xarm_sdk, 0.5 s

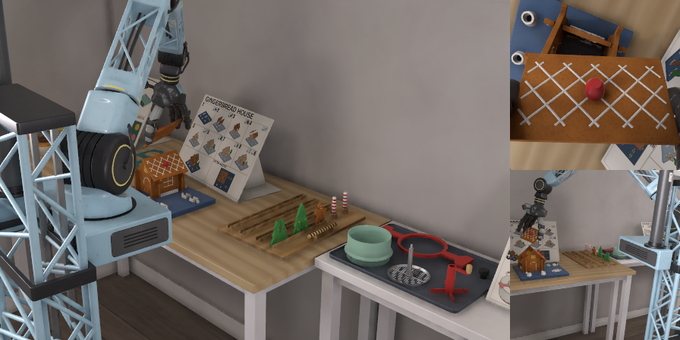R 577 583 228, -2 22 -98, 92 38 6, 134, tips 0 -80 176, 30 94 176, 0 77 179, -30 96 176. Camera -540 -1314 908, 58 73 -35, 79 -62 1
arm.set_servo_cartesian([576.7, 583.2, 228.0, 176.2, -12.2, 113.1])
arm.set_gripper_position(748)
arm.move_thumb(0.0, -80.2, 176.1)
arm.move_index(30.3, 94.2, 175.9)
arm.move_middle(0.0, 77.1, 178.9)
arm.move_ring(-30.3, 95.5, 176.2)

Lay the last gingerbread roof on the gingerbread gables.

arm.set_servo_cartesian([550.0, 622.5, 198.3, 178.9, -16.2, 96.3])
arm.set_gripper_position(667)
arm.move_thumb(0.0, -65.0, 179.8)
arm.move_index(30.3, 94.3, 175.8)
arm.move_middle(0.0, 51.6, 181.8)
arm.move_ring(-30.3, 95.2, 176.3)
